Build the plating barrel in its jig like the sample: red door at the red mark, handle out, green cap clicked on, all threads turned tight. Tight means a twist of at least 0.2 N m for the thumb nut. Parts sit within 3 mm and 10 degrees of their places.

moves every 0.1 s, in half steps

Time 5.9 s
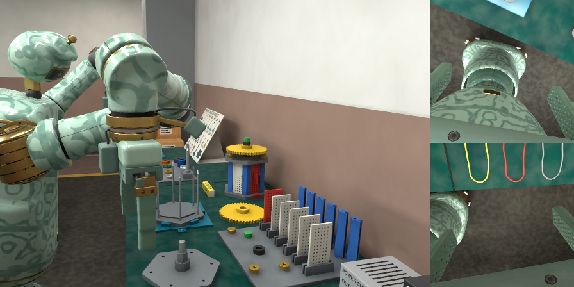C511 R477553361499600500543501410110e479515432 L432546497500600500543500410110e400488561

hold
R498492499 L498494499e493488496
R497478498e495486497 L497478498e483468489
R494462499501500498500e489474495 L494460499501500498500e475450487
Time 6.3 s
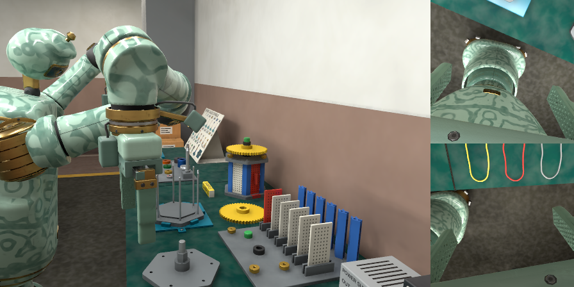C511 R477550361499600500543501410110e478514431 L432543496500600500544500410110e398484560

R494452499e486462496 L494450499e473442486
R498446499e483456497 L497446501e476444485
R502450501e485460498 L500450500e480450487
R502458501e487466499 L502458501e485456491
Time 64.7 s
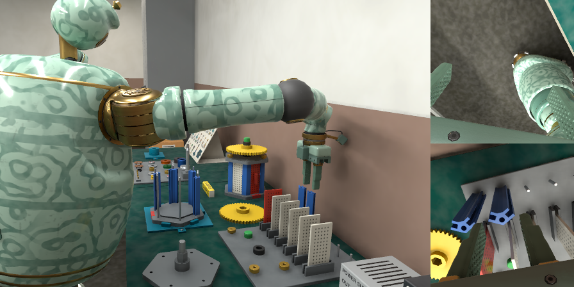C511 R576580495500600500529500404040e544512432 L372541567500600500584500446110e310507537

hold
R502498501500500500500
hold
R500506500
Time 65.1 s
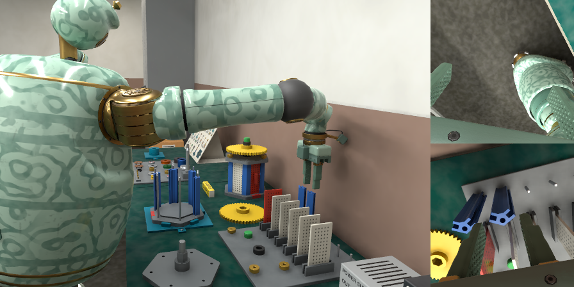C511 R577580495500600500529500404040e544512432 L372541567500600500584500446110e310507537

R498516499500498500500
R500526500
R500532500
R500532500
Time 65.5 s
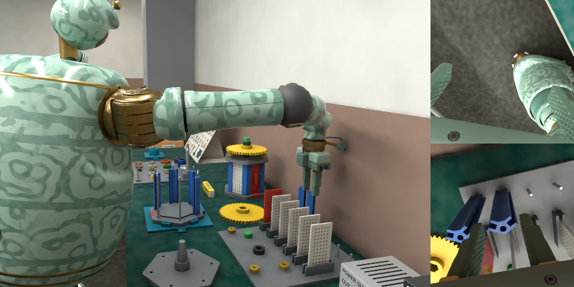C511 R577586495500600500530500405040e544514433 L372542567500600500584500446110e310507537

R500528500
R500520500
Re500498504
hold
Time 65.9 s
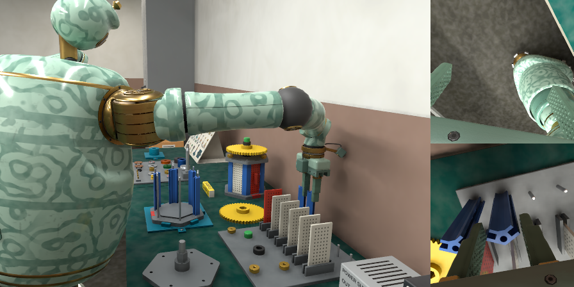C511 R577590495500600500530500405040e544516434 L372541567500600500584500446110e310507537

hold
R499500497500500500490
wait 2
R500498500
hold
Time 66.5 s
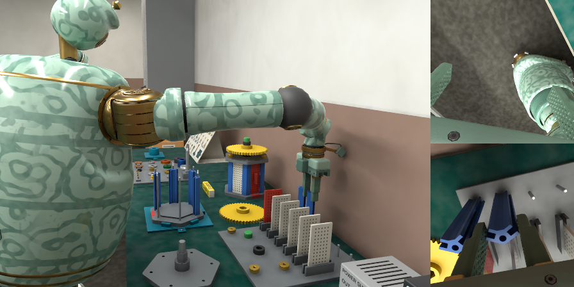C511 R577590495500600500530500405034e544516434 L372541567500600500584500446110e310507537

hold
hold
R498490499
R498476499
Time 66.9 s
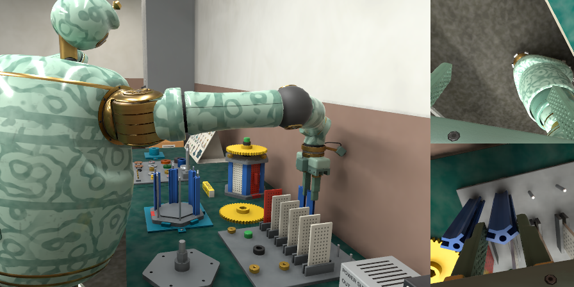C511 R577588495500600500530500405034e544515434 L372542567500600500584500446110e310507537

R500456500
R500438500
R500420500
R500410500
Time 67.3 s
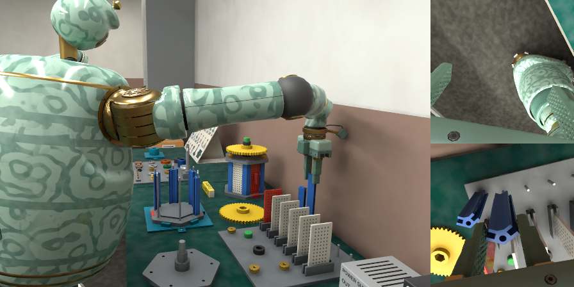C511 R577574495500600501530500405034e544510432 L372541567500600500584500446110e310507537

R497408498
R490410501499498502500
R472422504499496502500e490458496 Le502500501
R449436506500494500500
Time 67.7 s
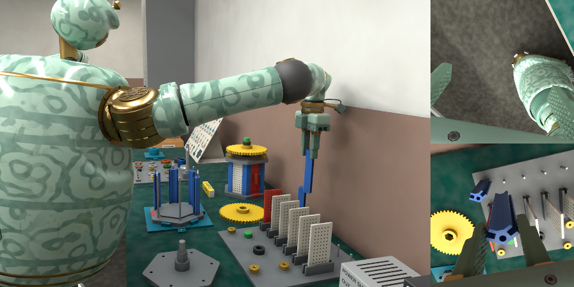C511 R572556496500600501532501405034e542502431 L372541567500600500584500446110e310507537

R422454508500490500500
R399468511499488502500
R383478515499488502500
R373484516499486502500
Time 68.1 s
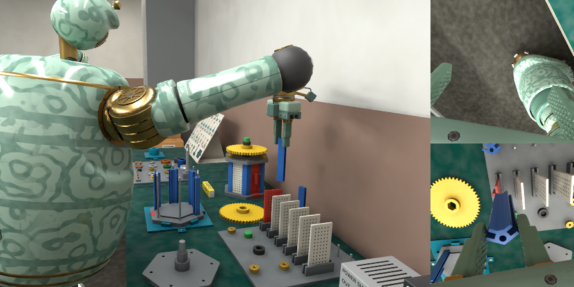C511 R553550499500600501539501408034e541495428 L372541567500600500584500446110e310507537

R371486514499484502500
R368488515499484502500
R368488515501486503500
R368486515501486503500
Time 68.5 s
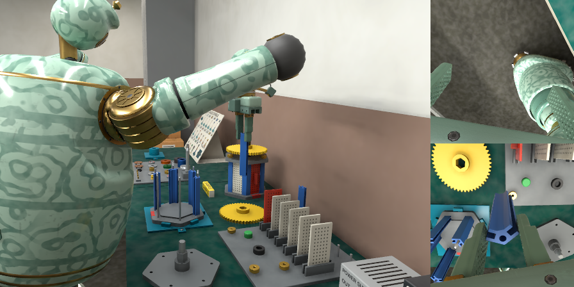C511 R522546503500600501550501414034e538489432 L372542567500600500584500446110e310507537

R368486515499484502500
R368488515499484502500
R370488516501484503500
R370490516501484503500
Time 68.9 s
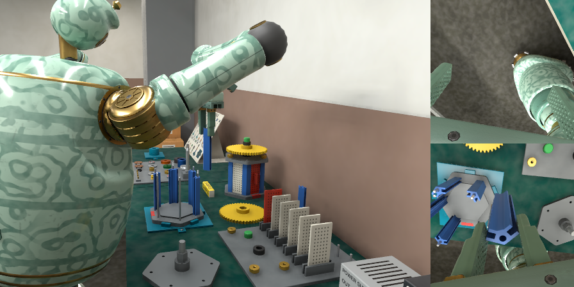C511 R494543507500600501560501420034e531482444 L372542567500600500584500446110e310507537

R368492515501486503500
R368492515502486501500
R373494516502486501500
R382500512501486503500
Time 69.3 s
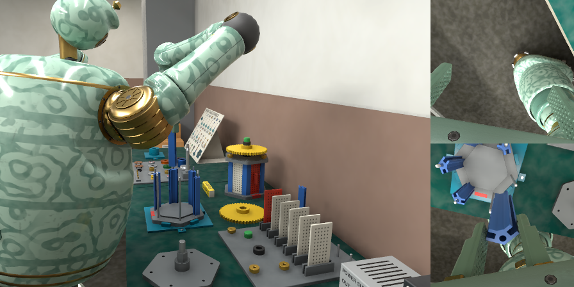C511 R466542511500600501569501427034e517475458 L372541567500600500584500446110e310507537

R420510507501490503500
R463518503
R487512502501498503500
hold
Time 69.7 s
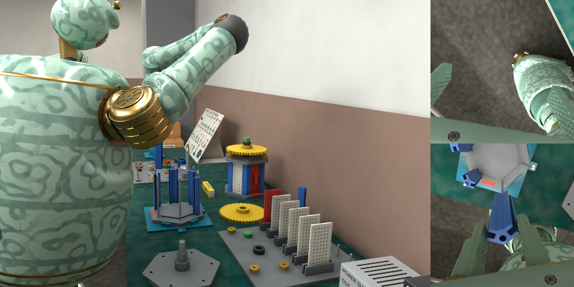C511 R458544512499600501571501430034e511475465 L372541567500600500584500446110e310507537

hold
R498500499
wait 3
R501500498
hold
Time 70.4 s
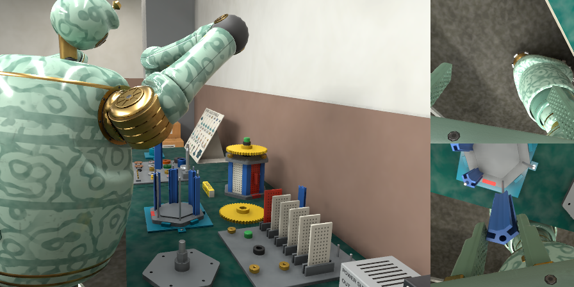C511 R458544512499600501571502430034e511475465 L372542567500600500584500446110e310507537

R500500500
hold
hold
R499506497
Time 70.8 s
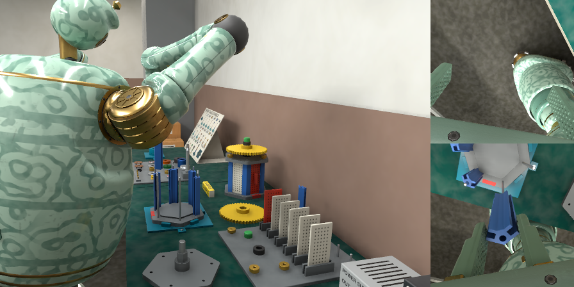C511 R458545512499600501571502430034e511475465 L372542567500600500584500446110e310507537

R499512497500502500500
R499520497
R499528497
R499544497
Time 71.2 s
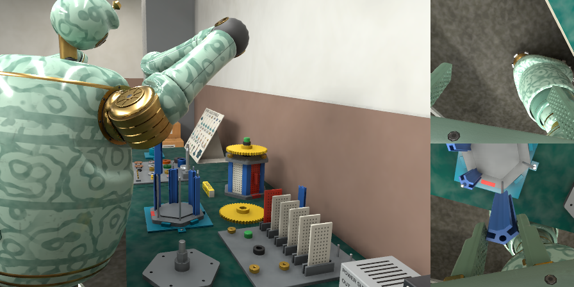C511 R458549512499600501570501429034e511477466 L372542567500600500584500446110e310507537

R501562498
R500574500
R500578500
R498580499
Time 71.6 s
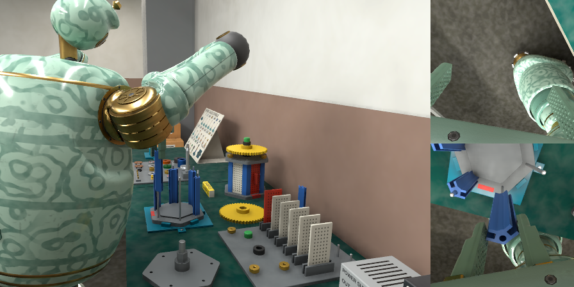C511 R458565512499600500570501429034e512485472 L372542567500600500584500446110e310507537

R501580498
R501576498
R500568500
R500548500
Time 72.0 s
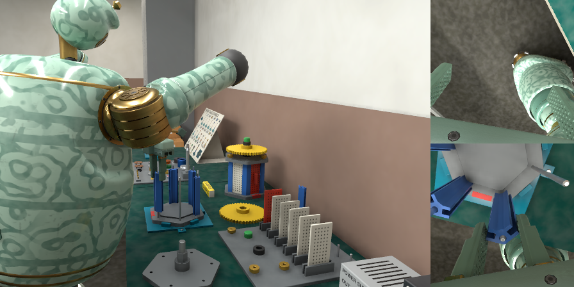C511 R458582512499600500570501429034e512495477 L372541567500600500584500446110e310507537

R501528498
R501514498
hold
hold
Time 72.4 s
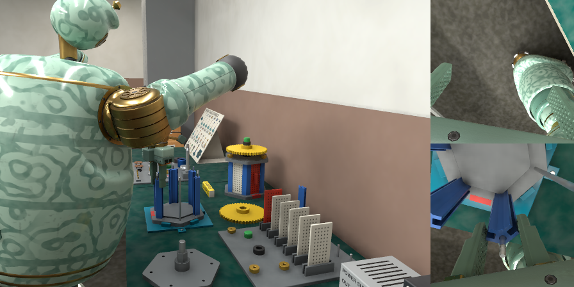C511 R458586512499600501570501429034e512498478 L372541567500600500584500446110e310507537

R500500500501500498512
hold
hold
hold
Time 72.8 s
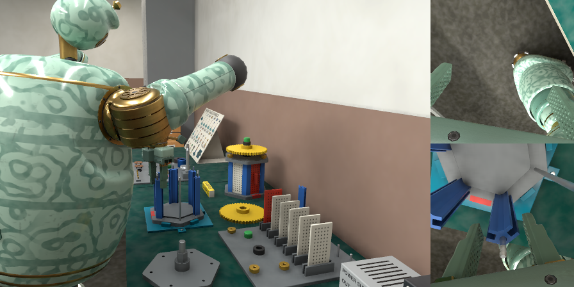C511 R458587512500600501570501429046e512498478 L372542567500600500584500446110e310507537

R499492497
R499482497
R503464499
R504444500499500502500
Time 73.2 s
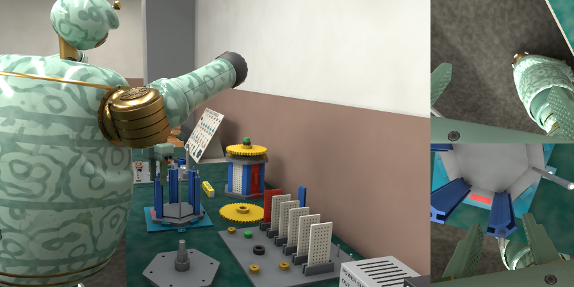C511 R458582512500600501570501429046e512495477 L372542567500600500584500446110e310507537

R519438500499502502494
R546446498498506499500
R578462496498510499500
R605480497499514502500
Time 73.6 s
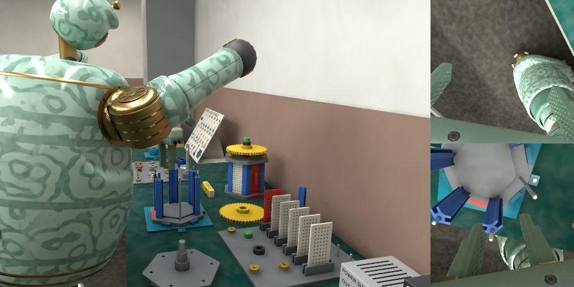C511 R468571512500600501567501426040e519488468 L372542567500600500584500446110e310507537

R621494497500514500500
R630500495500516500500
R631502497500516500500
R631506497499516497500
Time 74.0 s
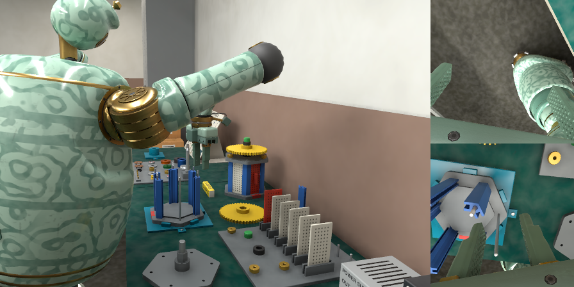C511 R496570511498600501558502419040e532492452 L372541567500600500584500446110e310507537

R633508498499516497500
R631510497499516497500
R631512497499516497500
R630512498501516498500
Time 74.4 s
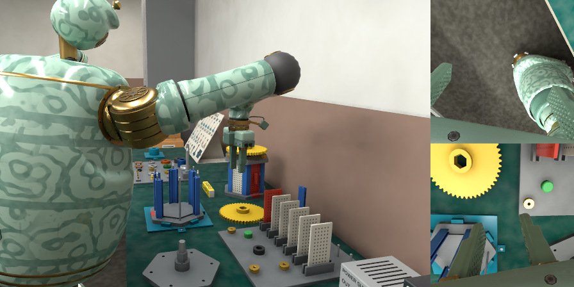C511 R525573509499600501548501412040e539498441 L372541567500600500584500446110e310507537

R631512497501516498500
R631512497501516498500
R630512498499516497500
R632512499499516497500
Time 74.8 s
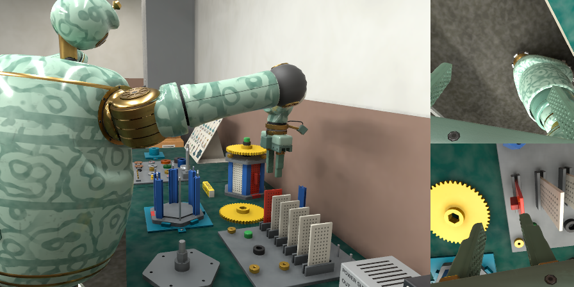C511 R554576508499600501536501407040e541505439 L372541567500600500584500446110e310507537

R613516499501514498500
R581522498501510498500
R548520499
hold
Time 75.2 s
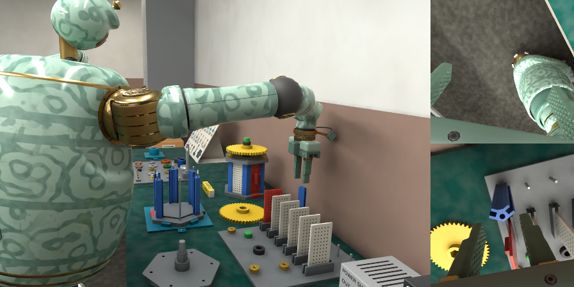C511 R573580507498600501529501404040e541511444 L372541567500600500584500446110e310507537

R503502502
hold
hold
hold
hold
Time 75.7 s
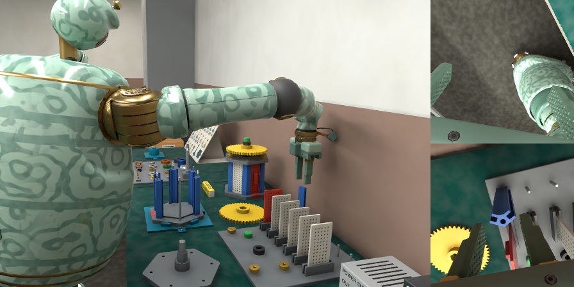C511 R573580507499600501529501404040e541511444 L372541567500600500584500446110e310507537

R497498501
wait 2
R500498500
hold
R500500500
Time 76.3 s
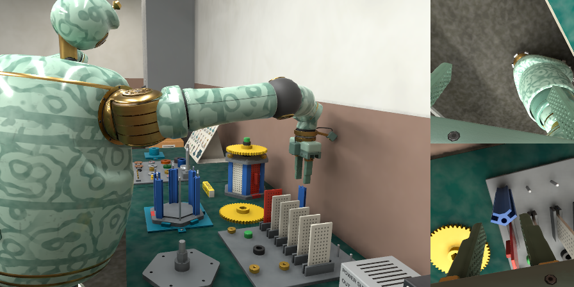C511 R573580507499600501529501404040e540511445 L372541567500600500584500446110e310507537

R499510497
R498522496
R499530497498500499500
R499532497
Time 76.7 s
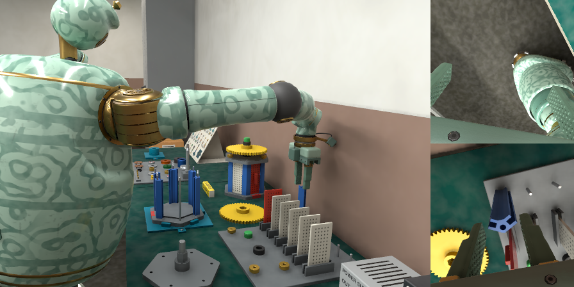C511 R573585507500600500529500404040e541513445 L372541567500600500584500446110e310507537

R498530499
R498524499
R498514499
R500504500
